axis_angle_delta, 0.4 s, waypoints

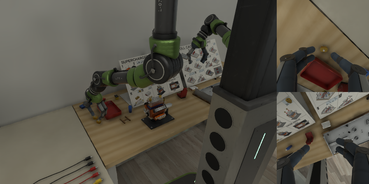R 444 -267 1011, 0 0 -100, -24 -97 0, 65, tips 0 -42 145, 12 40 146, -12 40 146. L 407 403 843, 0 0 -100, 75 67 0, 38, tips 0 28 145, 12 -27 147, -12 -27 146. Base. Camera -402 515 1421, 79 -35 -50, -42 -91 -3

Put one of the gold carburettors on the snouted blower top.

right position: 0.0 0.0 0.0; gripper: 6.5; thumb: 0.0 0.0 0.0; index: 0.0 0.0 0.0; middle: 0.0 0.0 0.0
left position: 0.8 -0.1 -4.6; rotation: -0.33 0.11 0.94 0.9; gripper: 3.8; thumb: 0.0 0.0 0.0; index: 0.0 0.0 -0.1; middle: 0.0 0.0 0.0
